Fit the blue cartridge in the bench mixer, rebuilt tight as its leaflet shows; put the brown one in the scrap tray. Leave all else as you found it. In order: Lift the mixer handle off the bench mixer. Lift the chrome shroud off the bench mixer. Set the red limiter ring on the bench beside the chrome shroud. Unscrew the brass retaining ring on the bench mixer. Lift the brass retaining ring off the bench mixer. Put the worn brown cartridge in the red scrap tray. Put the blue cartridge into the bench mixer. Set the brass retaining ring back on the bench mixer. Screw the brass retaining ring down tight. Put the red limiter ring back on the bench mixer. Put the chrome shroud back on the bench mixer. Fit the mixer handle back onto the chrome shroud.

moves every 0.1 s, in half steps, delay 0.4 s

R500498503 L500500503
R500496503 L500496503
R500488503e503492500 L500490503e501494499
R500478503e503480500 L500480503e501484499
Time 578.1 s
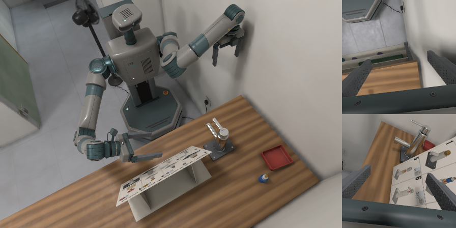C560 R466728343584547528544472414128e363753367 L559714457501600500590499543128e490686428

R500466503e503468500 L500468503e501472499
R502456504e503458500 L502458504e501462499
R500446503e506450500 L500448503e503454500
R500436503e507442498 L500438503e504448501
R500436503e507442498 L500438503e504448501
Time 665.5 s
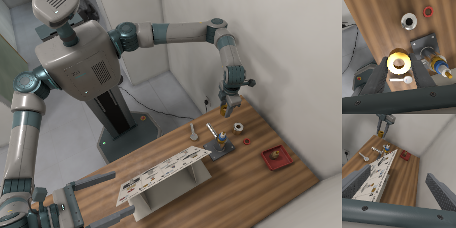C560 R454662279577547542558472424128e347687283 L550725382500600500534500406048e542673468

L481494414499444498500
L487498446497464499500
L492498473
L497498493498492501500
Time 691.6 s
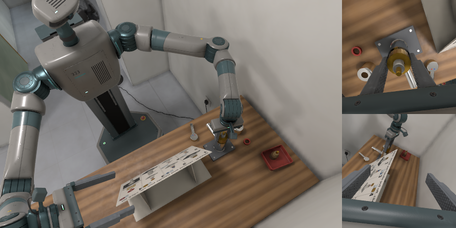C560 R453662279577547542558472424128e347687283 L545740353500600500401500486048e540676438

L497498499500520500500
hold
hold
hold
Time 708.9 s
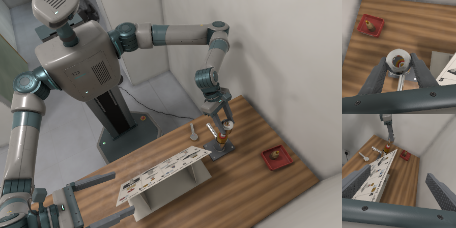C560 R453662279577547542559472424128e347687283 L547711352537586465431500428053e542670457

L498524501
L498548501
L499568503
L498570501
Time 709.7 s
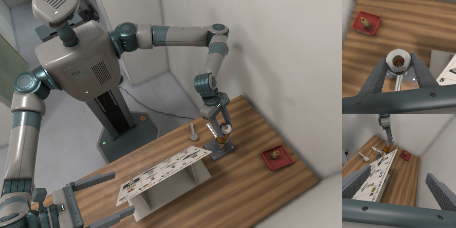C560 R453662279577547542558472424128e347687283 L546720352537586464431500428053e542673457

hold
hold
L496506502
L496516502
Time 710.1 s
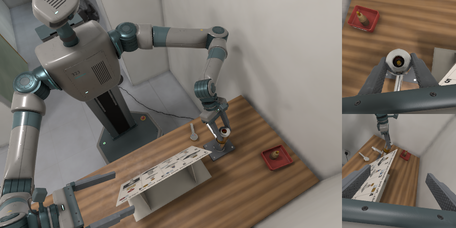C560 R453662279577547542558472424128e347687283 L547727352537586464431500428053e542677458

L498524501
L498526501
L498526501
L499524503e499506498
L499522503
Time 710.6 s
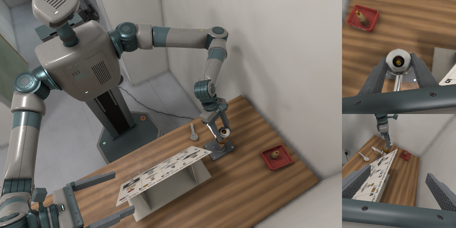C560 R453662279577547542558472424128e347687283 L546729352537586464431500428053e542678458

L499520503
L498518501
L496520502
L498522501
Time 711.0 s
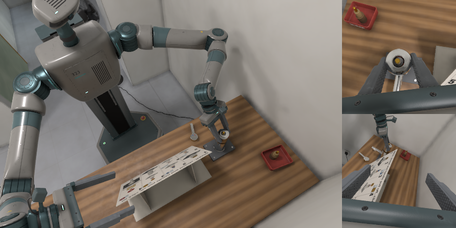C560 R453662279577547542558472424128e347687283 L546734352537586464431500428053e541680459

hold
L498514501
L498506501
L498498501
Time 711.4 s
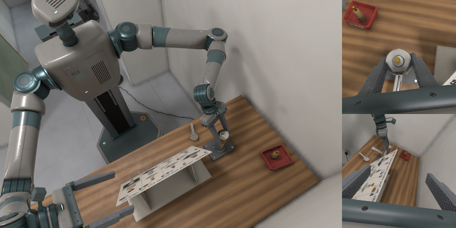C560 R453662279578547542558472424128e347687283 L547735352538585464431500428053e541680459

L498492501
hold
hold
hold
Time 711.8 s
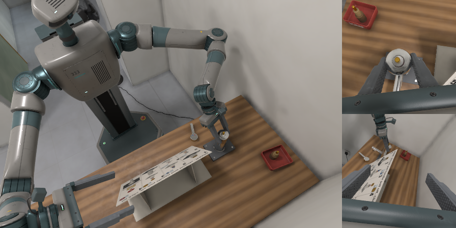C560 R453662279577547542558472424128e347687283 L547735352538585464431500428053e541680459

L496496502500500500500
hold
hold
hold
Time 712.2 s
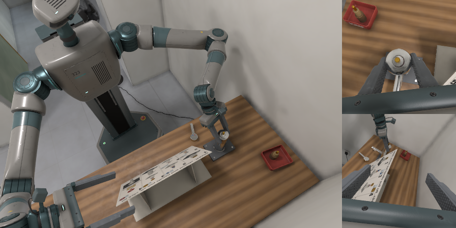C560 R454662279577547542559472424128e347687283 L547735352537585464431500428053e541680459

hold
hold
hold
hold
L498498501500500500524
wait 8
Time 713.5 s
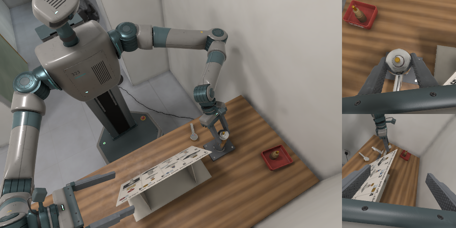C560 R453662279577547542558472424128e347687283 L547735352537586464431500428053e541680459

hold
L496470502501502502500
L493446503
L468432516503508501500
L435444531504510503487
L403464547504514503500
L385486555504514503500
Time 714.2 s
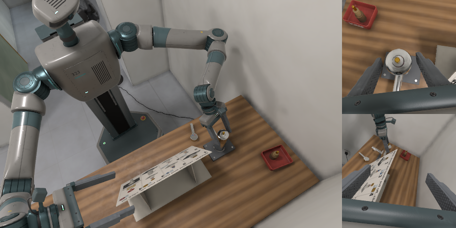C560 R453662279577547542558472424128e347687283 L546735352537586464431500428077e541680459

L377516559504516503500e500504513
L383542556504518503500e498512510
L406576545504518503500
L431604533504518505500
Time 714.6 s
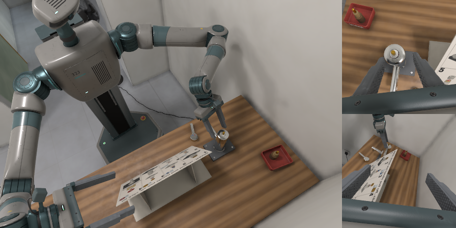C560 R453662279577547542559472424128e347687283 L538725356534587463427500432064e542676461

L460622519504516505500
L480624510504514503500
L491602504501512502500
L495576504501508502500
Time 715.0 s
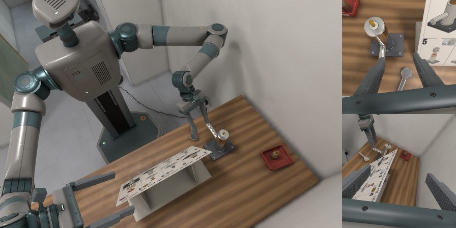C560 R453662279577547542558472424128e347687283 L519730365530587462421500439064e542678463

L497542504e496512506
L499518503500502500500
L498504501
hold
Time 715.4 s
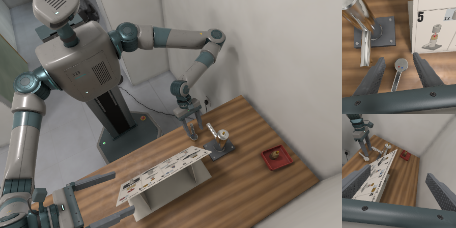C560 R454662279577547542559472424128e347687283 L514751367525589461416500446064e540688466

hold
hold
L498516501
L498534501
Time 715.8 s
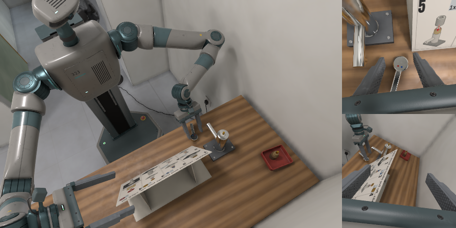C560 R453662279577547542558472424128e347687283 L514756367524589461415500448064e540689467

L497554499
L497558499
L498554501499500498500
L498542501
L498524501
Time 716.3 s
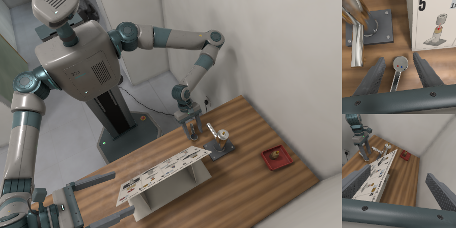C560 R453662279577547542558472424128e347687283 L514759367524589461415500448064e539691467

L498510501
hold
hold
hold
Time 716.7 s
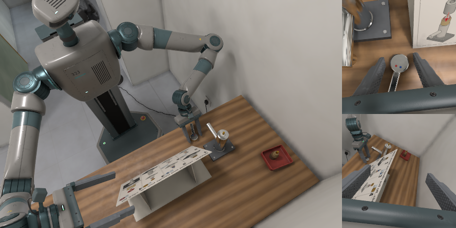C560 R453662279577547542558472424128e347687283 L514768367524589461415500448064e538696467

L498498501500500500460
L498498501500500500460
L498498501500500500460
L498498501500500500490
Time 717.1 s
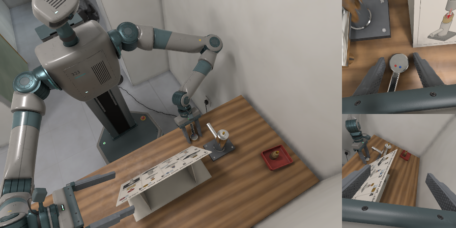C560 R453662279577547542558472424128e347687283 L514770367524589460415500448064e538696467

L498484501500500500490
L501462502498498501490
L501428502498496501500e508464494
L499398503500490500500
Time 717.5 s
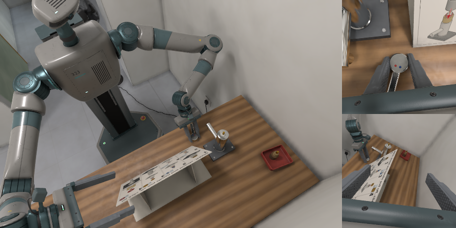C560 R453662279577547542558472424128e347687283 L514770367524589461415500448041e538696467

L498376501500488500500
L499364503500484500500
L504360500500482500500
L511360499502482499500e511438468
